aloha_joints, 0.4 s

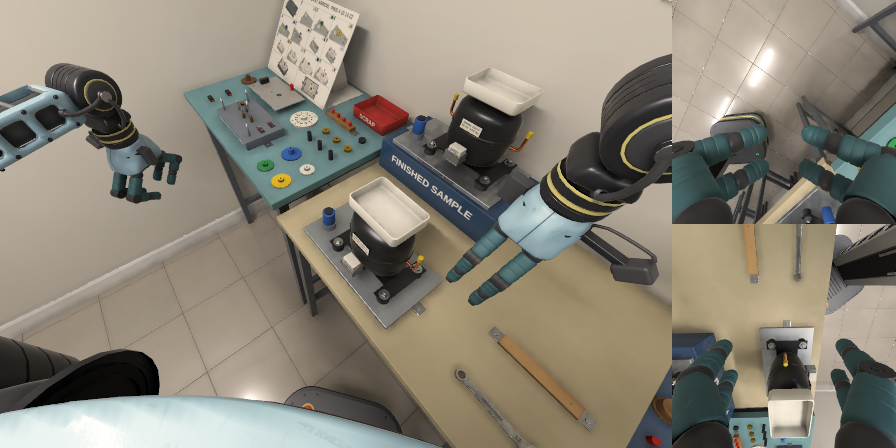R joints 125 56 -106 131 -67 84 113, 348 -153 1065, 3 6 -100, -76 65 2, 106, tips 19 -61 132, 19 61 131, -19 61 132, -19 -61 131. L joints 89 83 -90 94 -90 89 4, 435 480 960, 0 0 -100, 99 -11 0, 28, tips 19 22 109, 19 -22 109, -19 -22 109, -19 22 108. Torso joints 702. Base. Camera 125 18 1393, 58 13 -80, 22 -97 0
[1.554, 1.456, -1.577, 1.634, -1.574, 1.549, 0.070, 0.25, 0.019, 0.022, 0.109, 0.019, -0.022, 0.109, -0.019, -0.022, 0.109, -0.019, 0.022, 0.108, 2.180, 0.980, -1.846, 2.285, -1.178, 1.468, 1.964, 0.95, 0.019, -0.061, 0.132, 0.019, 0.061, 0.131, -0.019, 0.061, 0.132, -0.019, -0.061, 0.131, 0.702, 0.000, 0.000, 0.000]

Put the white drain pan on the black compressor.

done
